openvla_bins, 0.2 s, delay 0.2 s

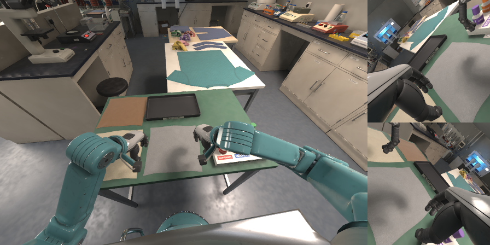R 71 90 496, 0 64 77, -37 -71 59, 44, tips 15 17 124, 21 77 125, 4 76 125. L -164 111 477, 0 64 77, -14 76 -64, 43, tips 15 -18 124, 21 -76 125, 4 -76 125. Base. Head -8 50. Camera 1335, 0 -64 -77

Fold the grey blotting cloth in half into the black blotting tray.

124 144 132 126 130 133 116 128 128 128 128 128 128 128 128 128 132 141 134 129 131 131 115 128 128 128 128 128 128 128 128 128 128 128 128 128 128
